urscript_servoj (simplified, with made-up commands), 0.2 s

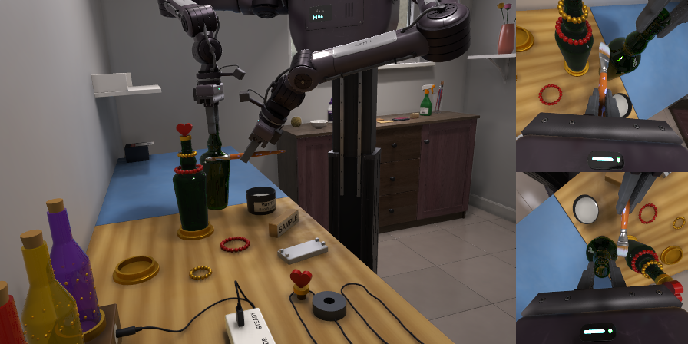R joints 104 73 -124 129 -72 -10 -145, 330 -289 266, -1 0 -100, 95 32 -1, 26. L joints 58 15 -95 95 -39 -19 -99, 351 -176 197, 1 -61 -79, -94 -28 20, 10. Torso joints 929. Base. Camera 1203 327 429, -84 -47 -27, -47 88 -6
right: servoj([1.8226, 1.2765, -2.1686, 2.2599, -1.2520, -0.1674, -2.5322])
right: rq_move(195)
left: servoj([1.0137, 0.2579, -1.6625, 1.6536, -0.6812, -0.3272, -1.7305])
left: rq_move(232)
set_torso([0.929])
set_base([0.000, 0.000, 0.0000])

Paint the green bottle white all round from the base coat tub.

right: servoj([1.8196, 1.2896, -2.1623, 2.2677, -1.2491, -0.1784, -2.8343])
right: rq_move(255)
left: servoj([1.0173, 0.2530, -1.6611, 1.6445, -0.6876, -0.3180, -1.7329])
left: rq_move(255)
set_base([0.000, 0.000, -0.0001])
